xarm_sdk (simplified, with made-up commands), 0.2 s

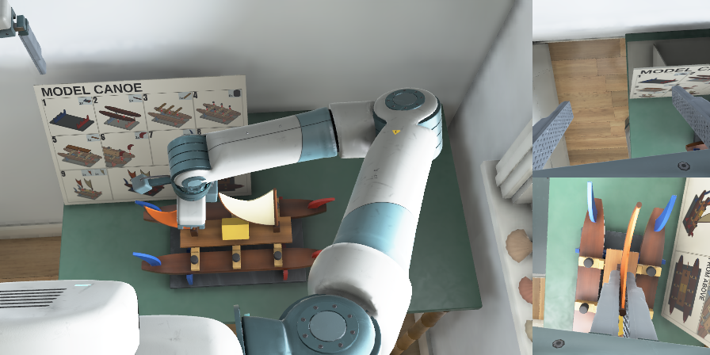R 443 -82 179, 2 10 -99, 99 -11 1, 6. L 711 217 359, 0 0 -100, 0 -100 0, 128. Base. Camera -23 -158 1362, 41 -6 -91, -15 -99 0
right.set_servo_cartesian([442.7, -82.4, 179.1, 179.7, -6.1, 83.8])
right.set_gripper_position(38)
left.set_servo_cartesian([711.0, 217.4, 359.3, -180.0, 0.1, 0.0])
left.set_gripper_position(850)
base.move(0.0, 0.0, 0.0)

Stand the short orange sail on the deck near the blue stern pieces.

right.set_servo_cartesian([443.3, -78.9, 177.9, 179.4, -4.3, 83.8])
right.set_gripper_position(0)
left.set_servo_cartesian([711.5, 218.7, 358.8, -179.9, 0.1, 0.0])
